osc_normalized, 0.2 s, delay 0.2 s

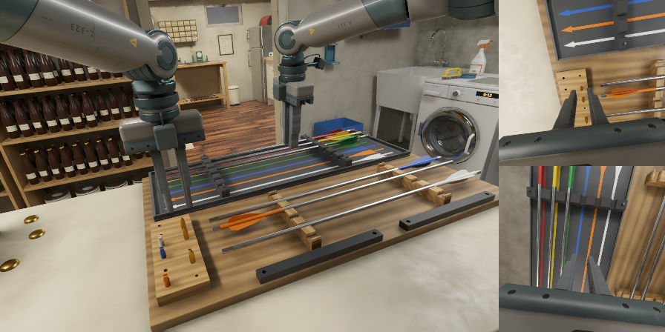R 758 -343 106, 8 -2 -100, -97 21 -8, 24. L 665 12 100, 0 0 -100, -21 -98 0, 24. Base. Camera 202 128 373, 78 -47 -42, -54 -84 -7

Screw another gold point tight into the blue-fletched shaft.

[-0.296, -0.013, -0.038, 0.016, 0.032, -0.001, 0.63, 0.000, 0.000, 0.000, 0.000, 0.000, 0.000, 0.63, 0.000, 0.000, 0.000]
